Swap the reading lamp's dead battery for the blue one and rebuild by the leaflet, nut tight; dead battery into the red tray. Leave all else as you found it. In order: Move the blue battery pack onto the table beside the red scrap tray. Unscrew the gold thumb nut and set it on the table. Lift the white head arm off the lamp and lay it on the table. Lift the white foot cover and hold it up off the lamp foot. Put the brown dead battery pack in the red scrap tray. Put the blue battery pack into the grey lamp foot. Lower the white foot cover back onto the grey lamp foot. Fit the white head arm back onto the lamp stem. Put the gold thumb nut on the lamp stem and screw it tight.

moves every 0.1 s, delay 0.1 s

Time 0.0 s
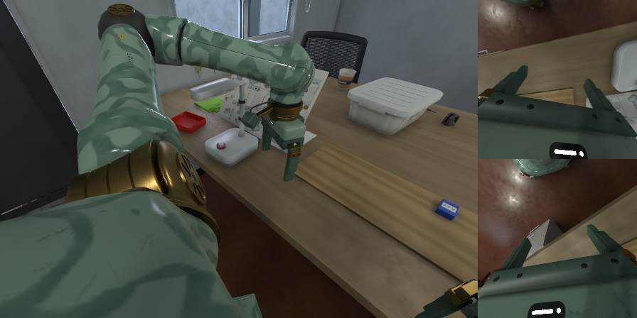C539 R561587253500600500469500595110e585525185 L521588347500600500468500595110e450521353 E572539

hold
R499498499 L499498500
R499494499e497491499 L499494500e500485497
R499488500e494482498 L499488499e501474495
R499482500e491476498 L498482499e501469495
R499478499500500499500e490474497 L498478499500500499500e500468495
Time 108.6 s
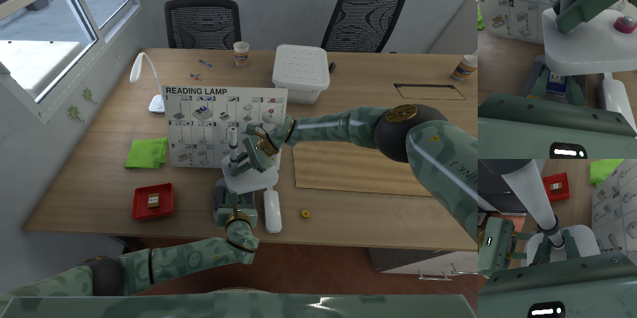C554 R492646338424561479474501597025e566565304 L493665326490553584599514503035e433614257 E500554

L500504502
L500505501
L500505500
L500504499
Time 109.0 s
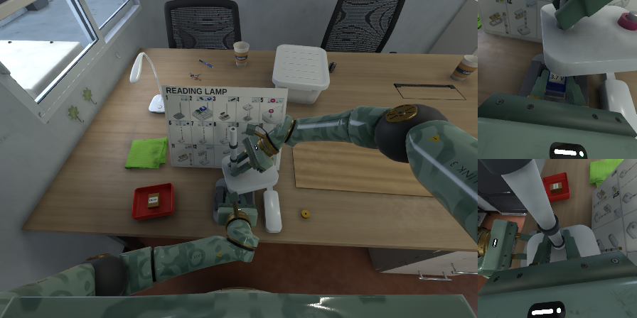C554 R492646338424561479474501597025e566565304 L493667327490553584599514503035e434614258 E500554

L500504499
L500499500
hold
hold
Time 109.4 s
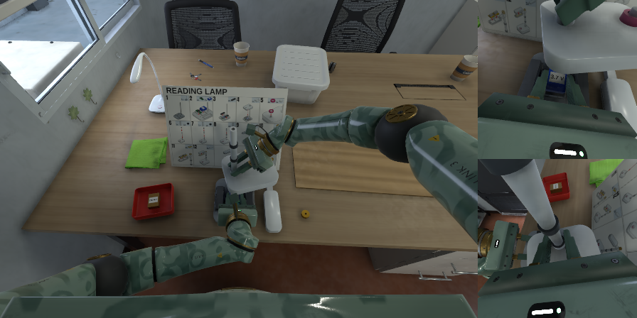C554 R492646338424561479474500597025e566565304 L493668327490552585599514503035e435614258 E500554

hold
L500499499
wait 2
L501499498
L502499496
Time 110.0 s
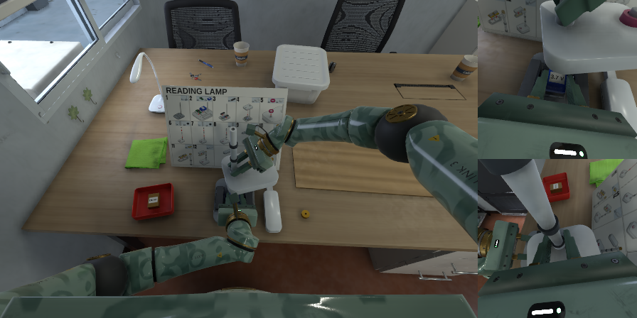C554 R492646338424561479474501597025e566565304 L493668327490553584599514503035e434614258 E500554

L502499495499500499500
L502500495498500497500
L501502497495501493500
L500503499491501490500
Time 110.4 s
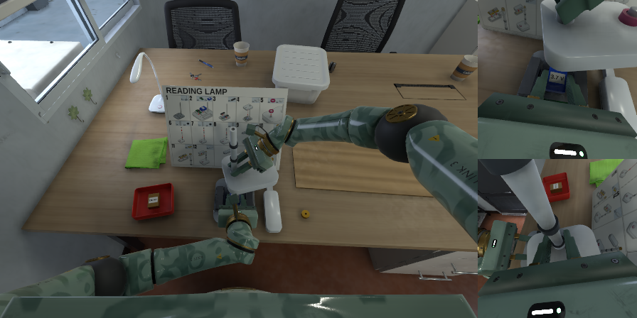C554 R492646338424561479474501597025e566565304 L493668326491554583599512503035e434615257 E500554

L500503500491501491500
L500503500493500494500
L500504500496500497500
L500505500
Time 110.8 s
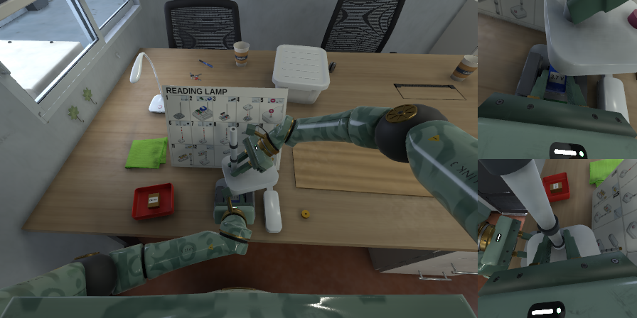C554 R492646338424561479474501597025e566565304 L493669326498564577600501502035e430614259 E500554

L500504500
L500499500
hold
hold
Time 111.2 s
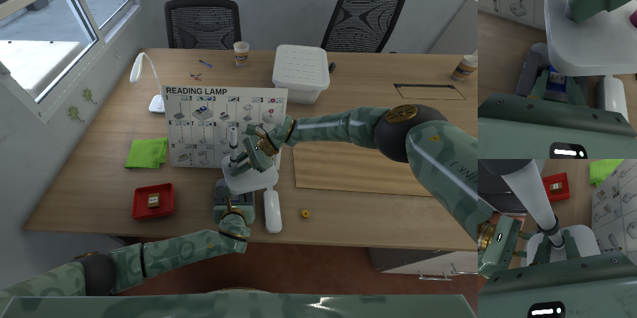C554 R492646338424561479474501597025e566565304 L493669326498565576600500502035e429613259 E500554

hold
hold
hold
L500500499500500500512
hold
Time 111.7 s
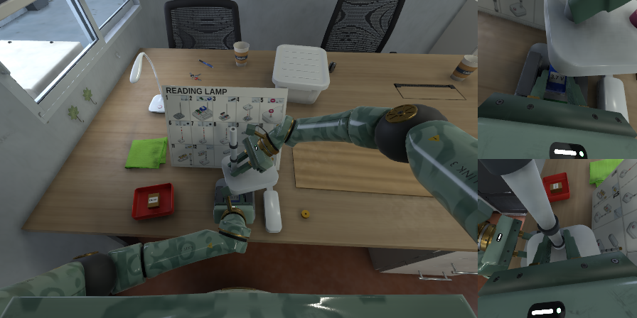C554 R492646338424561479474501597025e566565304 L493669326498565576600500502035e429614259 E500554

hold
hold
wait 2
L500489489
L498479479
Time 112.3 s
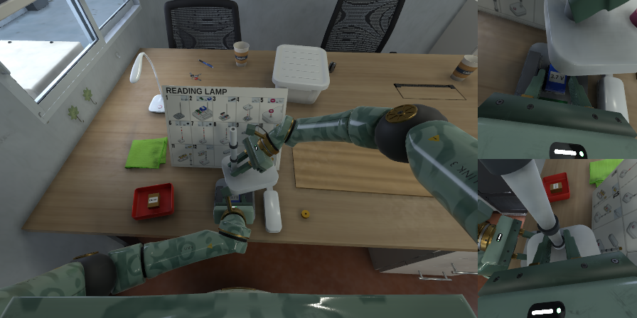C554 R492646338424561479474501597025e566565304 L493669326498565576600501502047e429614259 E500554

L485477475
L469481477500500500503
L452487481500501500500
L440490486500503500503
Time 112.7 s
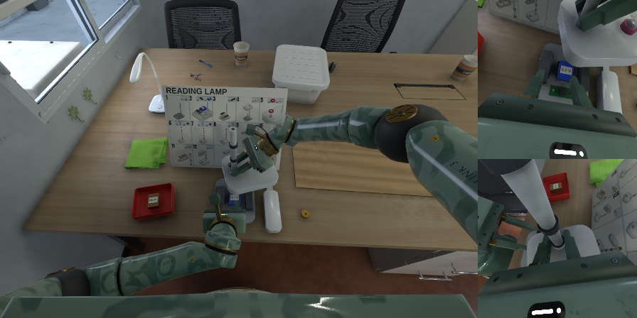C554 R492646338424561479474501597025e566565304 L485660316499565576600500501050e420614252 E500554

L434491490500505500500
L433491491500506500503
L434491492500507500500
L436491493500507500503
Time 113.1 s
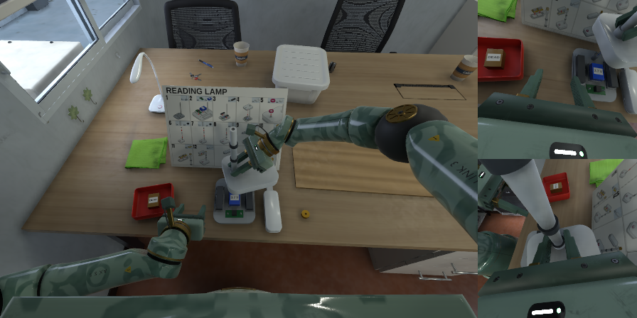C554 R492646338424561479474501597025e566565304 L458656312505565576600500494056e393604247 E500554

L441491493500506500500
L448492494500505500500
L462495495500504500500
L475497497500503500500
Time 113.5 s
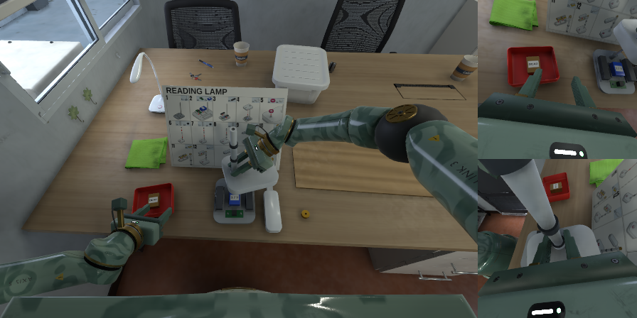C554 R492646338424561479474501597025e566565304 L435652310512564576599500485059e373583242 E500554

L486498498
L492498499500501501500
hold
L499500500
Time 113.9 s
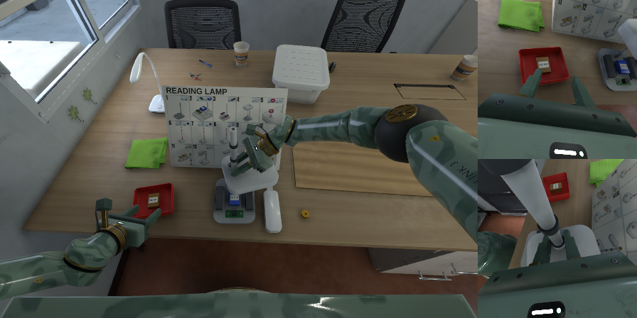C554 R492646338424561479474501597025e566565304 L429651309513564575598500482059e368576240 E500554

hold
hold
R500501501500510500500
R499501502501521500500e531499496
R500499503501527500500
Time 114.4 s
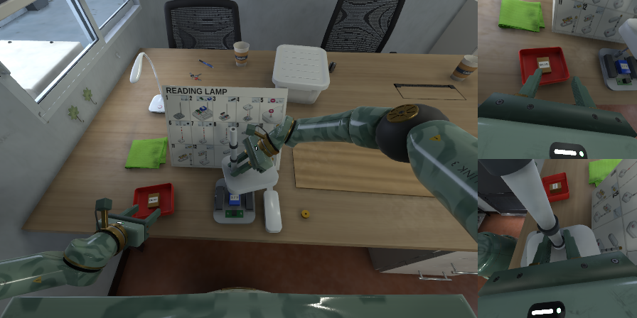C554 R492646338423561483479501598025e568565304 L429652309513564575598500482059e368576240 E500554

R500498503500529500500
R501499503500530500500
R501499503500530500500
R501499503500529500500
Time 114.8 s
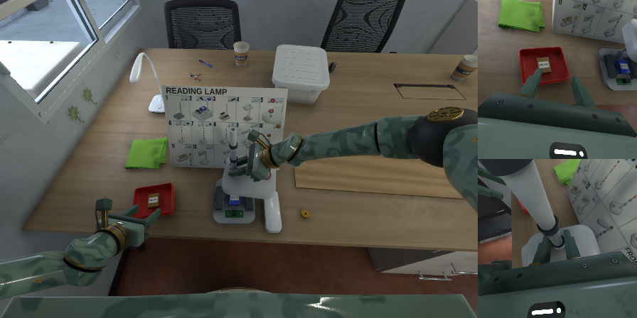C554 R492646339423561515520500598025e581565301 L429652309513564575598500482059e368576240 E500554

R501500503500529500500e510519489
R502500502500530500500
R502500502501530500500
R502500502501530499500
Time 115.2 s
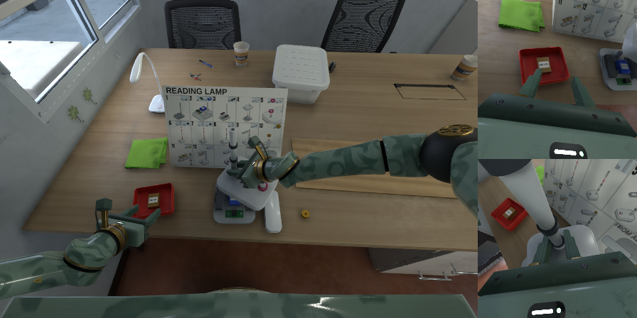C554 R492646340436562545558501581025e585572297 L429652309513564575598500482059e368576240 E500554

R502502501500530499500
R502504501500530500500
R502507501501530500500
R503510501501530499500
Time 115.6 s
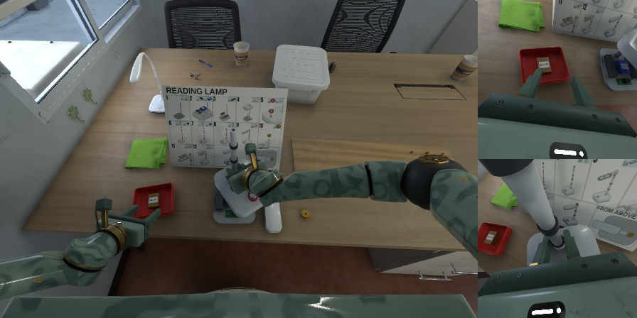C554 R493647341460562568587501550025e581585291 L429652309513564575598500482059e368576240 E500554

R502512500500529499500
R502511499500525500500
R501510499501519500500
R501507499501512499500
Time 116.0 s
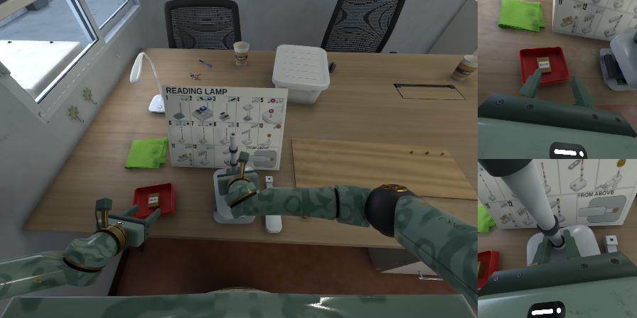C554 R494651341490562578599501512025e568597284 L429652309513564575598500482059e369576240 E500554

R500503500500506499500
R500501500500503500500
hold
R500500499500500500500
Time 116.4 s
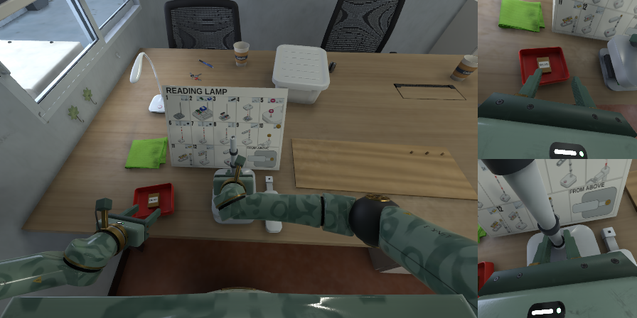C554 R495653341500562579600500500025e562600281 L429652309513564575598500482059e368576240 E500554

hold
hold
R500508500
R500516500
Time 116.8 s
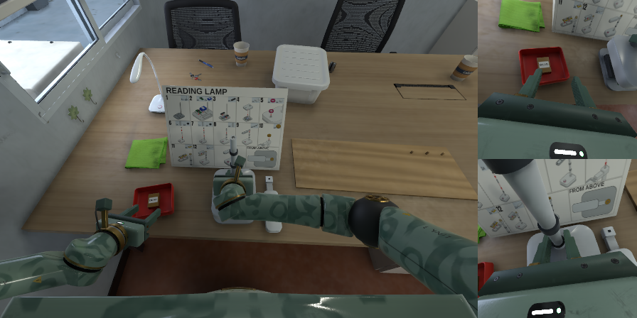C554 R495654341500561579600500500025e562600281 L429652309513564575598500482059e368576240 E500554

R500518499
R499515499 L500499500
R500511499
R500507499
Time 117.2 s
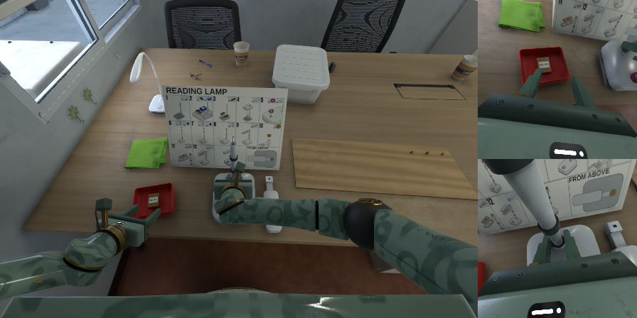C554 R494661341500561579600500500025e560601280 L429652309513564575598500482059e368576240 E500554

R500503500
R500501500
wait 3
R500500500500500500519
hold
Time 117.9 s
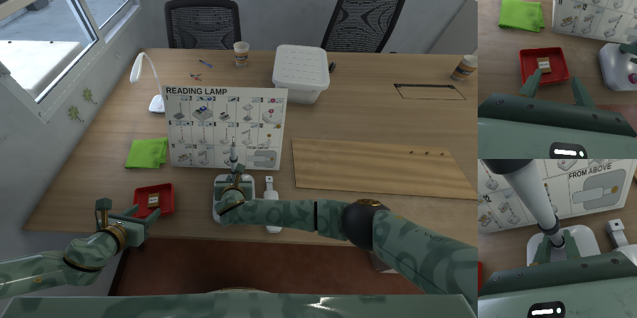C554 R494662341500562579600500500025e559602280 L429652309513564575598500482059e368576240 E500554

hold
hold
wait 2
R500488488
R501477477499500500500
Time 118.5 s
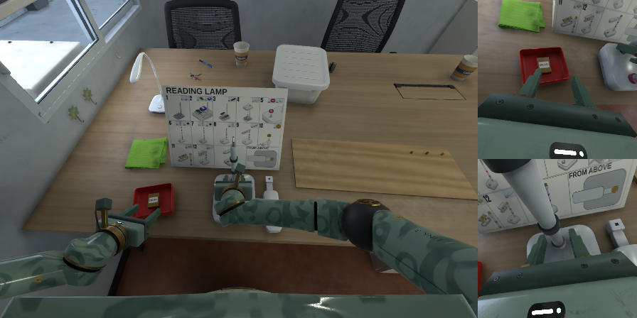C554 R494662341500562579600500500044e559602280 L429652309513564575598500482059e368576240 E500554

R507473473495500500500e520502495
R515478477489501500503e523499499
R530491492477501500500
R544504505464500499500
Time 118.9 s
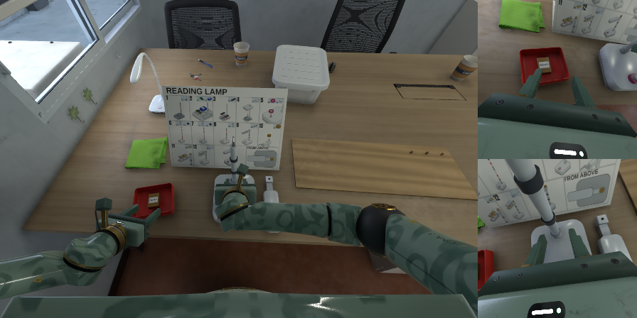C554 R497653332500567574600500499047e567602278 L429652309513564575598500482059e368576241 E500554

R552508513458500500500
R552507512457500501503
R543506509462500501500
R532506507469500501500
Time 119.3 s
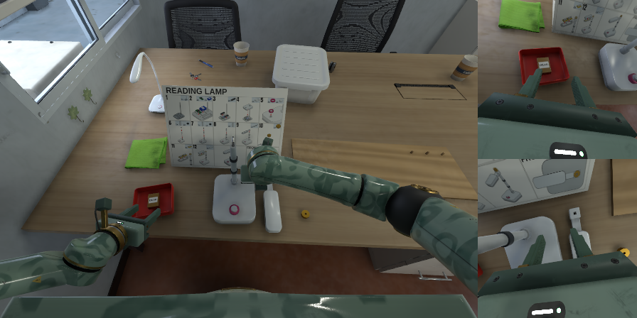C554 R516656335501596529600499500050e579593285 L429651309513564575598500482059e368576240 E500554

R520508506481500501500
R511510505
R504509503
R501507501
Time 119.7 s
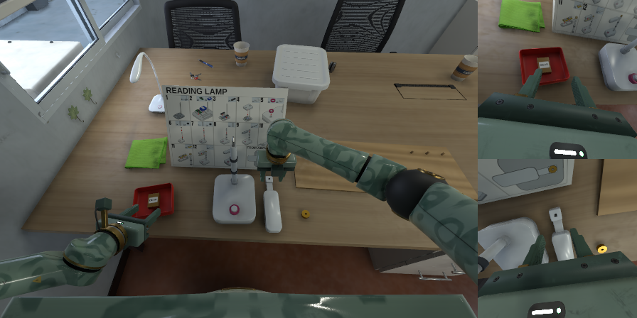C554 R526659337500600499600500500050e577589289 L429651309513564575598500482059e368576240 E500554

R500503501
hold
hold
hold
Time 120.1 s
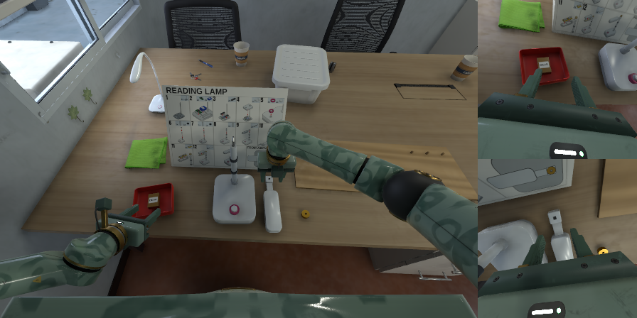C554 R526661338500600500600500500050e576590289 L429651309513564575598500482059e368576240 E500554

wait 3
R500509508500500500492
R500519516500501500490
R500523516
R500522511
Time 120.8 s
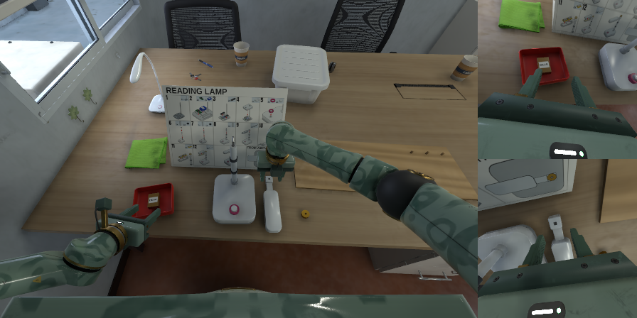C554 R526665341500600500600500499050e572590289 L429651309513564575598500482059e368576240 E500554

R500519505
R500515501
R500510500
R500507500
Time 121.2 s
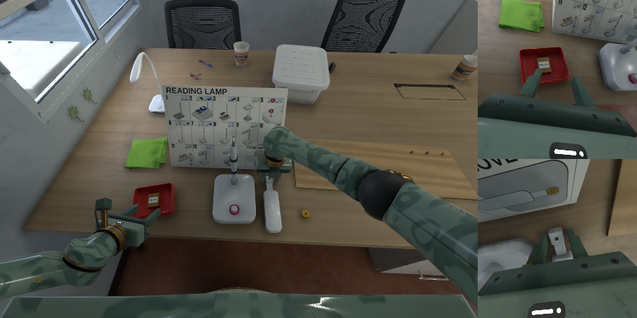C554 R527673344500600500600500499040e566591290 L429651309513564575598500482059e368576240 E500554

hold
R500501499
hold
R500499499500500500460
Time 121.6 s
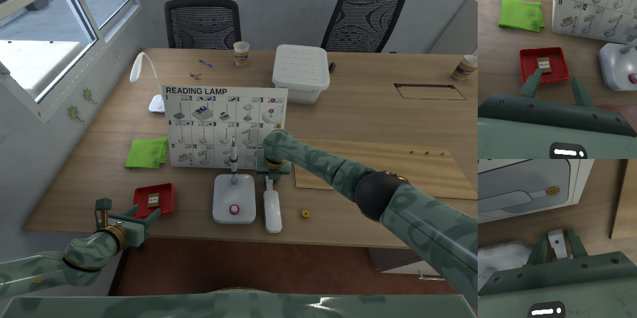C554 R526675344500600500600500499040e564592289 L429651309513564575598500482059e368576240 E500554

R500499500
hold
R500500500
hold
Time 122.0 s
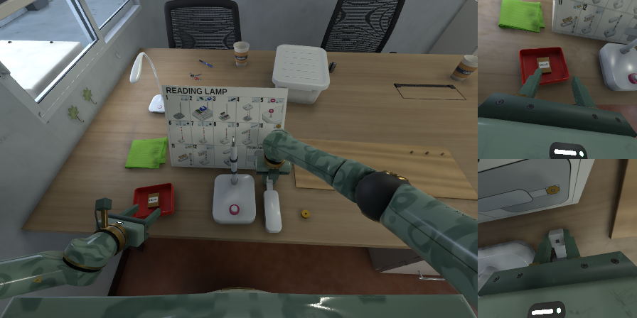C554 R526675344500600500600500499025e564592289 L429651309513564575598500482059e368576240 E500554

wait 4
R500501500
hold
hold
R500483499
R499464499
